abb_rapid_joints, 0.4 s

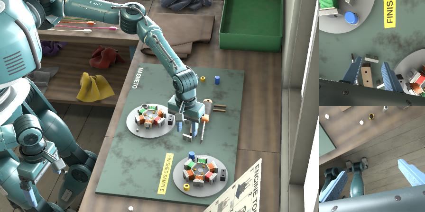R joints 97 78 -95 123 -88 91 -135, 360 -329 207, 0 0 -100, 0 -100 0, 110. L joints 81 15 -101 52 91 -74 -59, 593 132 60, 1 0 -100, -99 12 -1, 44. Torso joints 387. Base. Camera 1041 -1035 1301, -31 67 -67, 92 38 -5
T_ROB_R: MoveAbsJ [97.2,77.8,-95.3,123.1,-87.8,90.6,-134.8], vmax, fine, tool0;
T_ROB_R: g_MoveTo 110.0;
T_ROB_L: MoveAbsJ [80.8,15.3,-100.7,52.0,90.7,-73.7,-59.2], vmax, fine, tool0;
T_ROB_L: g_MoveTo 44.2;
Set_torso [387.1];
Set_base [0.0,0.0,0.0];

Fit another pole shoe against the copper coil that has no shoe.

T_ROB_R: MoveAbsJ [97.2,77.8,-95.3,123.0,-87.8,90.6,-134.8], vmax, fine, tool0;
T_ROB_L: MoveAbsJ [80.0,14.7,-100.7,50.7,90.4,-73.4,-60.1], vmax, fine, tool0;
Set_base [-0.1,0.2,0.0];
